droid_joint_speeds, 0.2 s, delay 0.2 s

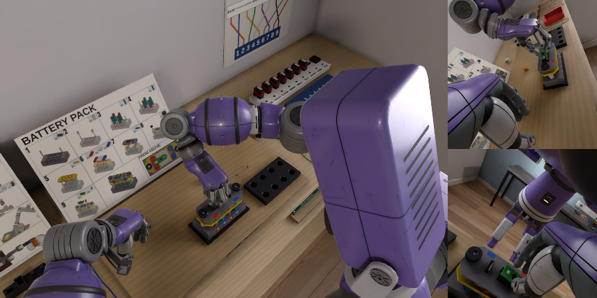R joints 123 7 -102 53 132 -113 -129, 483 -34 141, -9 0 -100, -100 1 9, 14, tips 15 32 124, 24 62 125, 6 61 125, -10 40 66. L joints 113 67 -74 107 106 -67 -24, 487 208 184, 0 0 -100, -46 89 0, 27, tips 15 -26 125, 24 -68 125, 7 -68 126, -10 -41 66. Torso joints 412. Base. Camera 108 333 889, 47 -49 -73, -70 -71 3

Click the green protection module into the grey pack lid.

[0.00, 0.00, 0.00, 0.00, 0.00, 0.00, 0.00, 0.94, 0.001, 0.001, 0.000, 0.000, 0.003, 0.000, 0.000, 0.000, 0.000, 0.000, 0.000, 0.000, 0.00, 0.00, 0.00, 0.00, 0.00, 0.00, 0.00, 0.72, 0.000, 0.000, 0.000, 0.000, 0.000, 0.000, 0.000, 0.000, 0.000, 0.000, 0.000, 0.000, 0.000, 0.000, 0.000, 0.00]
